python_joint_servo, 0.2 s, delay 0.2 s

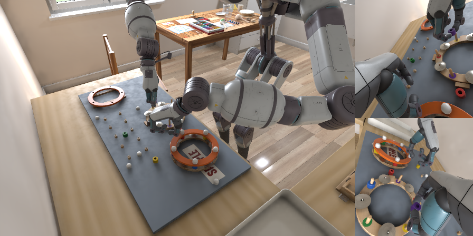R joints 108 46 -116 113 54 -30 31, 623 -56 841, 1 1 -100, 57 82 2, 5, tips 24 40 133, 27 76 135, 9 56 78. L joints 59 46 -47 104 61 -60 -8, 695 156 845, 2 -1 -100, -65 76 -2, 14, tips 24 -34 133, 26 -82 135, 9 -54 93. Torso joints 488. Base. Camera 989 676 1428, -43 -63 -64, -82 57 -1
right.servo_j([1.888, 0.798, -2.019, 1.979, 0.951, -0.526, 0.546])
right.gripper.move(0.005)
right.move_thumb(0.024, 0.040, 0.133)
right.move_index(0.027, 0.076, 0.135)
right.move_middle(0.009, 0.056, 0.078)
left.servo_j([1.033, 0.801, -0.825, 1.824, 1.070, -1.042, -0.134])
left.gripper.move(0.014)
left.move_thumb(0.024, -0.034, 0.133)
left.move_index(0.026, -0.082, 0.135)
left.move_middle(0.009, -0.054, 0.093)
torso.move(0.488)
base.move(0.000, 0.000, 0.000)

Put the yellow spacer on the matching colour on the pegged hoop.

right.servo_j([1.824, 0.626, -1.935, 1.933, 0.854, -0.628, 0.703])
right.gripper.move(0.000)
right.move_thumb(0.024, 0.045, 0.131)
right.move_index(0.028, 0.071, 0.134)
left.servo_j([1.151, 0.739, -0.829, 1.498, 1.390, -1.088, -0.666])
left.move_index(0.025, -0.082, 0.135)
